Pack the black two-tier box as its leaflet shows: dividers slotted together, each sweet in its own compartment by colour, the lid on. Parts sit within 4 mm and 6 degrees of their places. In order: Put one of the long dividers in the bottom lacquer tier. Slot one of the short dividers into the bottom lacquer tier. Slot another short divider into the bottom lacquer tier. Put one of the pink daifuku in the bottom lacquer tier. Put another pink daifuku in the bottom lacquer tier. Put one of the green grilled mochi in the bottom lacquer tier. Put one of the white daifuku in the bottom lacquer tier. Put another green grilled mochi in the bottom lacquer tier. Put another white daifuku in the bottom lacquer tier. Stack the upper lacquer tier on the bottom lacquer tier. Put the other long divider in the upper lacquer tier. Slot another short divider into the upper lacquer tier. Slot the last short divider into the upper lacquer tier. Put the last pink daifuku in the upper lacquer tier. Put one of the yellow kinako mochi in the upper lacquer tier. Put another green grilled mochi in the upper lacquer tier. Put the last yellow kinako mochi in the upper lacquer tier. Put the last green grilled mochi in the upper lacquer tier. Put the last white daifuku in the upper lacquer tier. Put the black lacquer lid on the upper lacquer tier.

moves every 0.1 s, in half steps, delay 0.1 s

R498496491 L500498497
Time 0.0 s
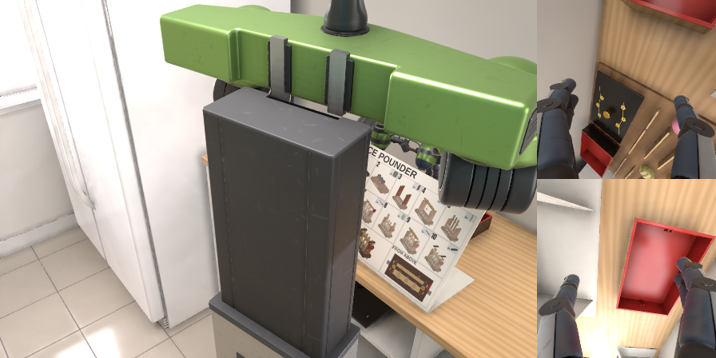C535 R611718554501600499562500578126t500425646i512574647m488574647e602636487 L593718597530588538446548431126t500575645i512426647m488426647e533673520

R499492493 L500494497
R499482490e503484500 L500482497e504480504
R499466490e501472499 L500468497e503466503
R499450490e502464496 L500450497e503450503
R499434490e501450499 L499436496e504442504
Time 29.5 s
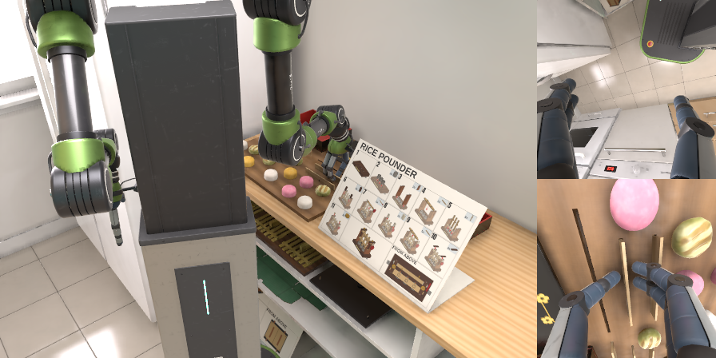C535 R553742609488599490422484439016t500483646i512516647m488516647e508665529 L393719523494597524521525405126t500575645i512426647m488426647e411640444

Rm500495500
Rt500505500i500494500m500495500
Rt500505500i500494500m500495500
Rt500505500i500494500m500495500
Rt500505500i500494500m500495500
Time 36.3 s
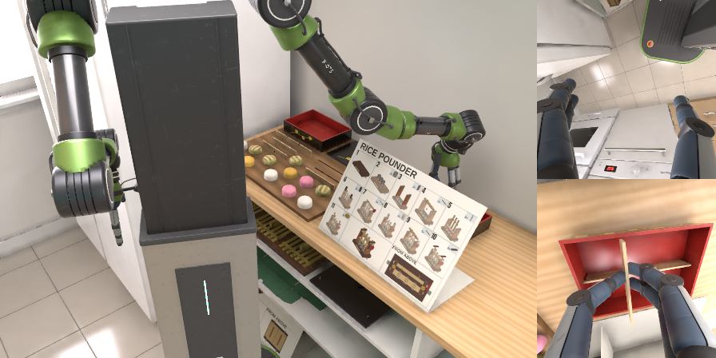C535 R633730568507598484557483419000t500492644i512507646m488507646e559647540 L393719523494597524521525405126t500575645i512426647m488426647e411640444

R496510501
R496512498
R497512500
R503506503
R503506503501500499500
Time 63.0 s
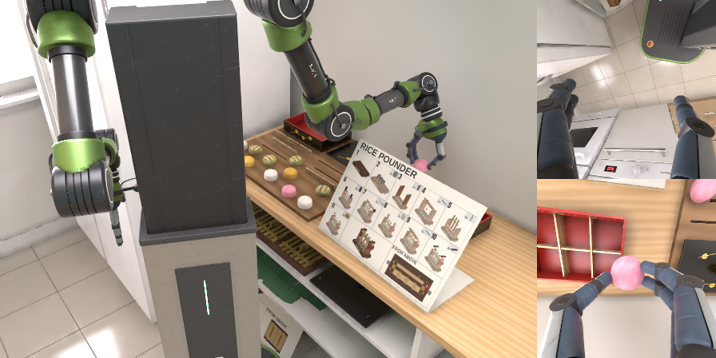C535 R620713581490600498430494571036t500473645i512526647m488527647e539656548 L393719523495597524521525405126t500575645i512426647m488426647e411640444

R600572417501524489500
R579574420501522486500
R556564433501516486500
R536550448501512486500
R520532468
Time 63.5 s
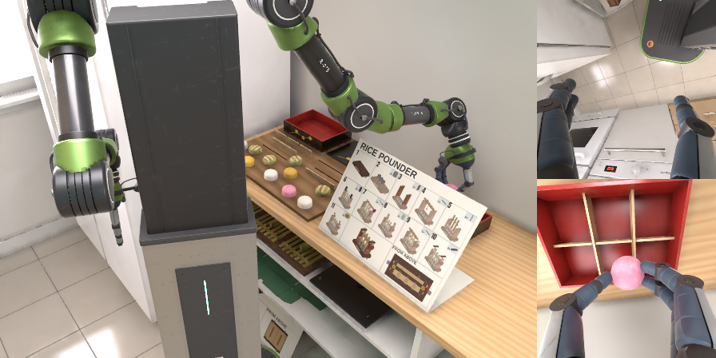C535 R640728565497600500442499582036t500473645i512526647m488527647e554648546 L394719523494597524521525405126t500575645i512426647m488426647e411640445

hold
R502506493
hold
hold
hold
hold
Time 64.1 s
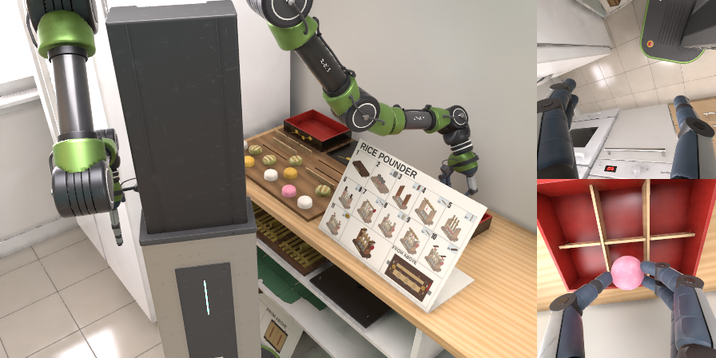C535 R641730563500600500443500582036t500473645i512526647m488527647e555648546 L393719523494597524521525405126t500575645i512426647m488426647e411640445

hold
R497496500
hold
hold
R497498500
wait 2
R496508498
R496520498
R494532497
R496536498t500505499i500494498m500494498
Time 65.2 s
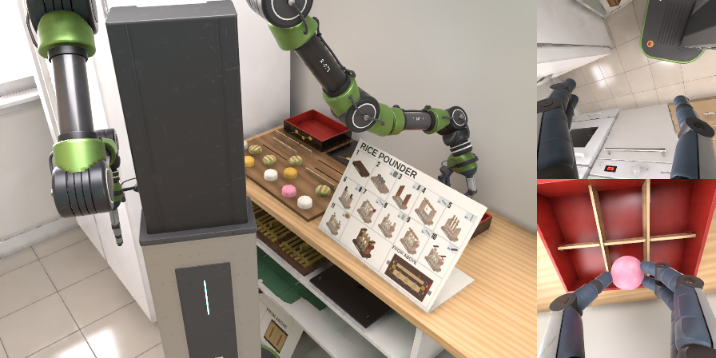C535 R641732563500600500443500582036t500473645i512526647m488527647e556648546 L393719523494597524521525405126t500575645i512426647m488426647e411640444

R496534498501500499500
R499528499t500504500i500496499m500496499
R499518499t500502500i500499500m500499500
Rt500500499i500502501m500502501
R497502500t500499499i500503500m500503500
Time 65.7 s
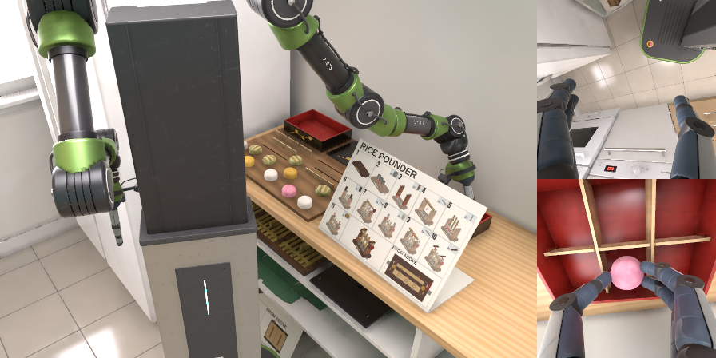C535 R640738562500600500443500582037t500472646i512526646m488527646e558646547 L393719523494597524521525405126t500575645i512426647m488426647e411640445

hold
Rt500499500
Rt500499500i500501500
hold
Rt500499500
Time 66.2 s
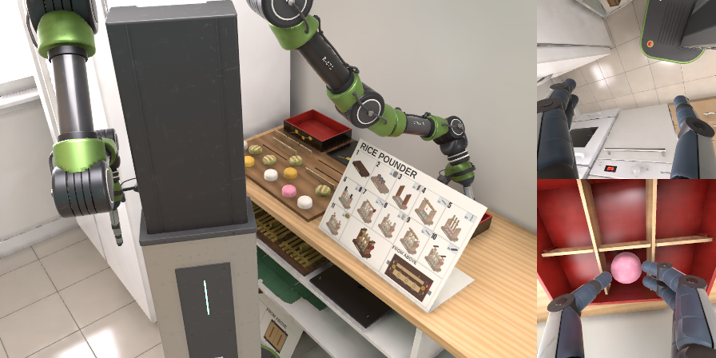C535 R640738563501600500443500582041t500471645i512529647m488529646e558646547 L393719523494597524521525405126t500575645i512426647m488426647e411640445

hold
hold
hold
R499488499
R499476499t500495500i500505500m500504500
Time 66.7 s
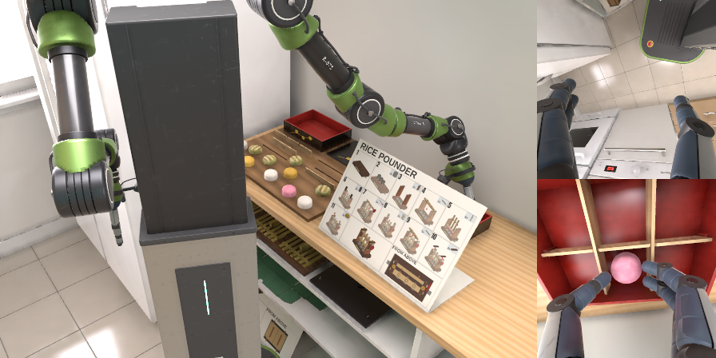C535 R640738563501600500443500582042t500470645i512529647m488530646e558646547 L393719523494597524521525405126t500575645i512426647m488426647e411640444

R499454499t500493500i500507500m500506500
R496432504i500506500
R478408523498502504500
R455392546500504508500
R425392569500504508500
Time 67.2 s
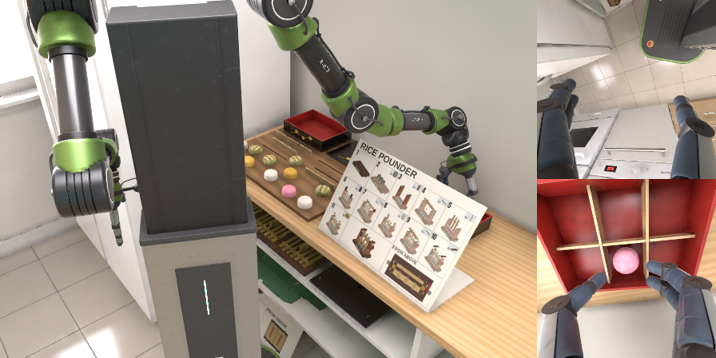C535 R640729563500600500444500583054t500464645i512535647m488535646e553649545 L393719523494597524521525405126t500575645i512426647m488426647e411640444

R398404582500504508500
R374424585
R357444584503502503500
R347474582501500501500
R343500580499500501500
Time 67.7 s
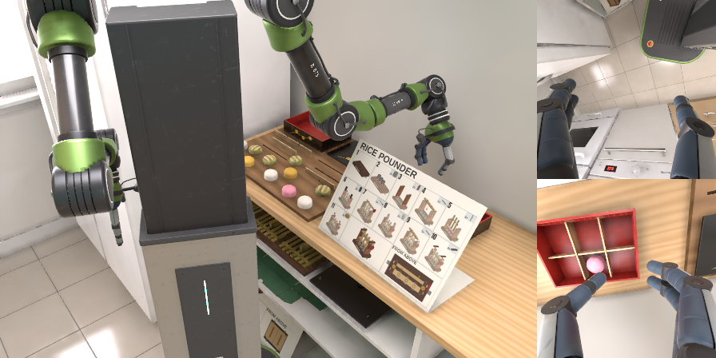C535 R618711580497600500446498584054t500464645i512535647m488535646e536657547 L393719523494597524521525405126t500575645i512426647m488426647e411640444

R345528573494498500500
R345550565494498500500
R345568546496496498500
R344578528497496497500
R352580507500494497500
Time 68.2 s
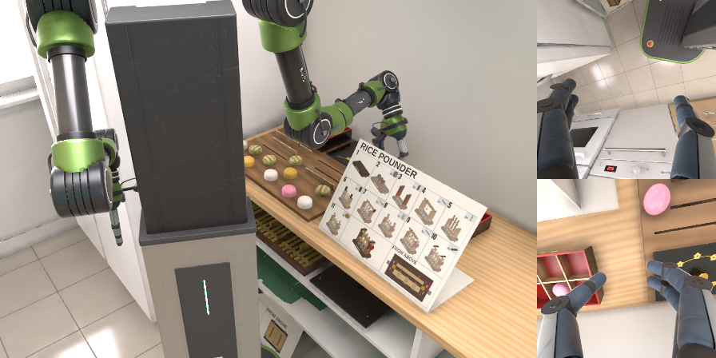C535 R590716592498600498445501583054t500464645i512535647m488535646e524661545 L393719523494597524521525405126t500575645i512426647m488426647e411640444

R365576491503494497500
R390562483504494499500
R416546482506494500500
R451528488
R475514493
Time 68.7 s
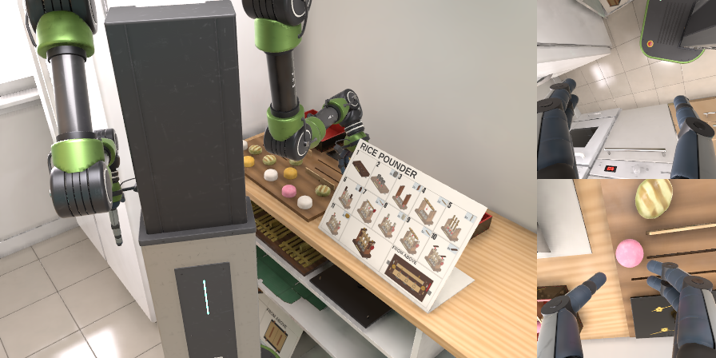C535 R566730592500600499441501581054t500464645i512535647m488535646e511664534 L393719523494597524521525405126t500575645i512426647m488426647e411640444

hold
hold
hold
hold
R499514499
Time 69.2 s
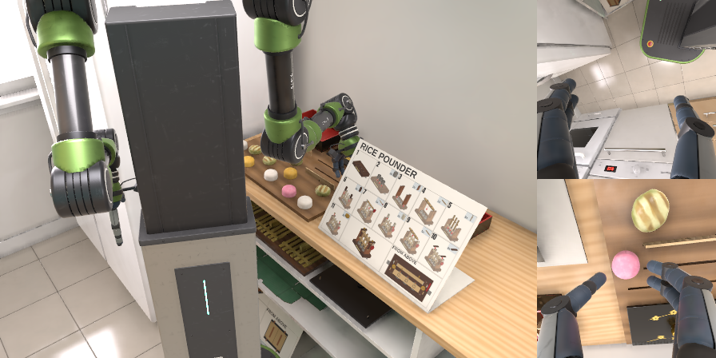C535 R563732591500600500441500580054t500464645i512535647m488535646e509664532 L393719523494597524521525405126t500575645i512426647m488426647e411640444

R497530497
R497540497
R499538499
R499526499
hold
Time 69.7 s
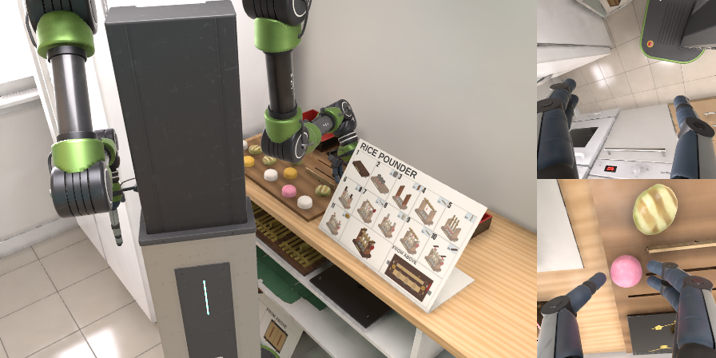C535 R562738591500600500441500580054t500464645i512535647m488535646e510664533 L393719523494597524521525405126t500575645i512426647m488426647e411640444

R499504499501500499500
Rt500504500i500496500m500496500
Ri500495500m500495500
Rt500504500i500495500
Rt500504500i500495500m500495500
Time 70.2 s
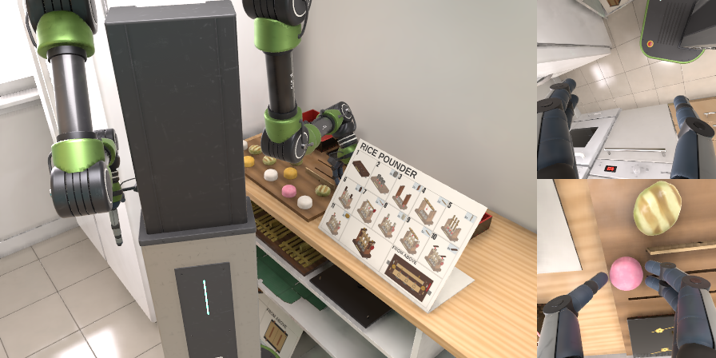C535 R562739591500600500441500580047t500467645i512531647m488531646e510664532 L393719523494597524521525405126t500575645i512426647m488426647e411640444

Rt500504500i500495500m500496500
Rt500504500i500495500m500496500
Rt500504500i500495500m500496500
Rt500504500i500495500m500496500
Rt500499500i500495500m500499500
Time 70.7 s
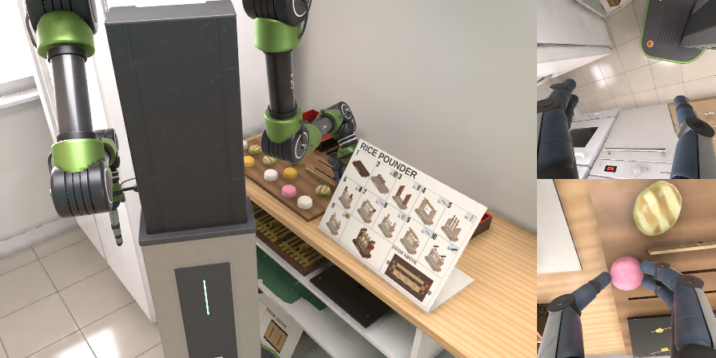C535 R562739591500600500441500580038t500471645i512524647m488527647e510664532 L393719523494597524521525405126t500575645i512426647m488426647e411640444

Rt500501500i500498500m500499500
Rt500505499i500497499m500496499
Ri500498499m500497499
Rt500504499m500498499
Rt500504499
Ri500497499
Rm500497500
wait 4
R501500499
hold
hold
R500500500
hold
hold
R500490500
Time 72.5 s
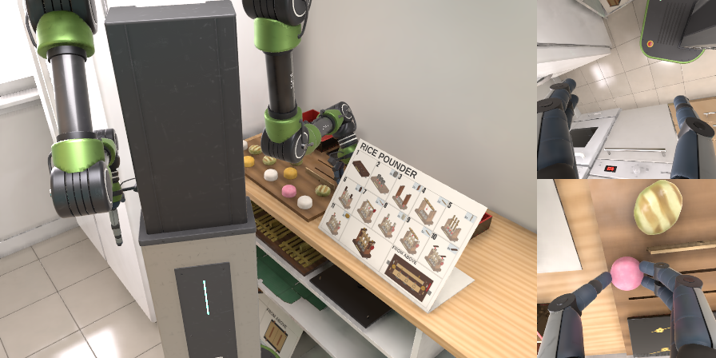C535 R563739591500600500441500580036t500472645i512525647m488526647e510664532 L393719523495597524521525405126t500575645i512426647m488426647e411640444

R501478501
R507458502
R520440507499502499500
R550426514499506499500
R584418521497512497500
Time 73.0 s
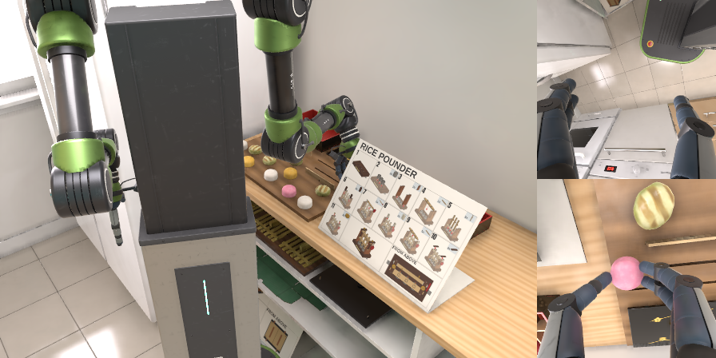C535 R565731592501600500441500581036t500472645i512525647m488526647e510664533 L393719523494597524521525405126t500575645i512426647m488426647e411640444

R615416514500516497500
R634418502500520497500
R643422476503524497500
R645428452506528500500
R641440426507530502500
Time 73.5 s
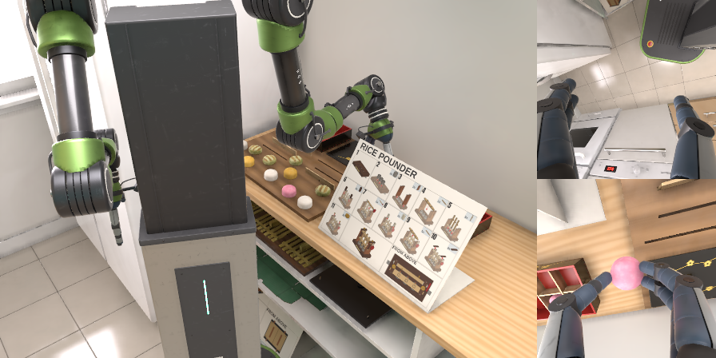C535 R591716591502600501453500588036t500472645i512525647m488526647e523661543 L393719523494597524521525405126t500575645i512426647m488426647e411640444

R635452407506534503500
R628470391504538504500t500504499i500496499m500496499
R622486381501540504500t500505499
R614508375498544507500m500495499
R607526371497546506500t500506499i500495499
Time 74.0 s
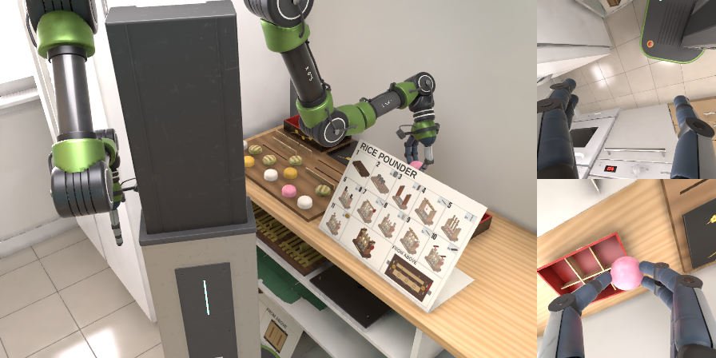C535 R617711571498600504477496597036t500472645i512525647m488526647e539657544 L393719523495597524521525405126t500575645i512426647m488426647e411640444

R595546370494548505500
R585562371494548503500
R565572376494544500500
R548574386493538495500
R527566408495530494500
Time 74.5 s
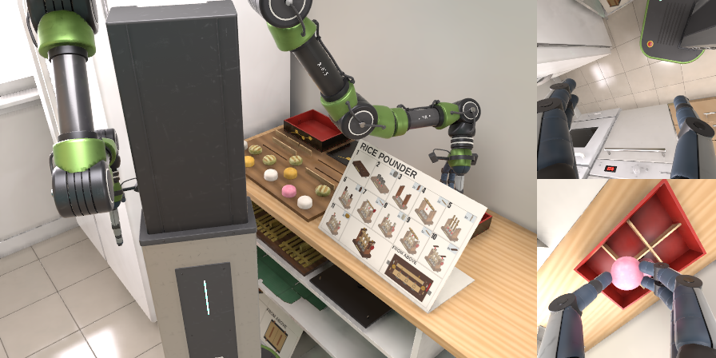C535 R632721548496600502506498600036t500472645i512525647m488526647e553650541 L394719523494597524521525405126t500575645i512426647m488426647e411640444

R513552431496522493500
R505532458497514494500
R500516479
hold
hold
